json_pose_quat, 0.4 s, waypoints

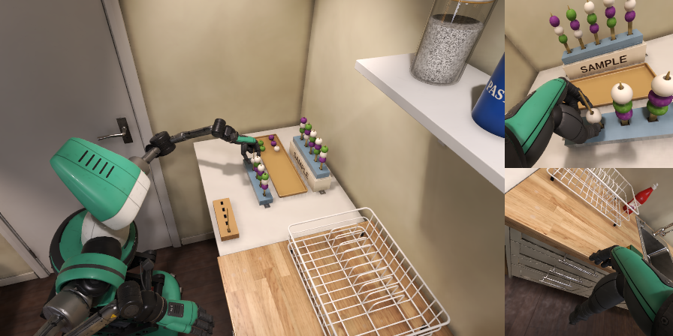R 401 -356 93, 0 0 -100, 100 0 0, 96, tips 15 -12 123, 21 106 124, 4 106 125, -13 107 122, -28 104 102. L 645 358 60, 25 -26 -93, -90 -43 -12, 18, tips 15 -22 124, 15 -66 126, 7 -44 67, -10 -41 60, -21 -40 54. Base. Camera 541 -723 988, 7 74 -67, 100 -9 0
{"right": {"position": [0.401, -0.356, 0.093], "rotation": [0.000, -0.708, -0.706, 0.000], "gripper": 0.096, "thumb": [0.015, -0.012, 0.123], "index": [0.021, 0.106, 0.124], "middle": [0.004, 0.106, 0.125], "ring": [-0.013, 0.107, 0.122], "little": [-0.028, 0.104, 0.102]}, "left": {"position": [0.645, 0.358, 0.060], "rotation": [0.043, 0.826, -0.534, 0.177], "gripper": 0.018, "thumb": [0.015, -0.022, 0.124], "index": [0.015, -0.066, 0.126], "middle": [0.007, -0.044, 0.067], "ring": [-0.010, -0.041, 0.060], "little": [-0.021, -0.040, 0.054]}, "base": [0.000, 0.000, 0.000]}

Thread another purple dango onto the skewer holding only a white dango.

{"right": {"position": [0.401, -0.356, 0.092], "rotation": [0.000, -0.707, -0.707, 0.000]}, "left": {"position": [0.650, 0.407, 0.070], "rotation": [0.037, 0.825, -0.534, 0.179], "gripper": 0.033, "thumb": [0.015, -0.014, 0.125], "index": [0.015, -0.079, 0.126], "middle": [0.007, -0.044, 0.073], "ring": [-0.010, -0.041, 0.063], "little": [-0.022, -0.040, 0.057]}}
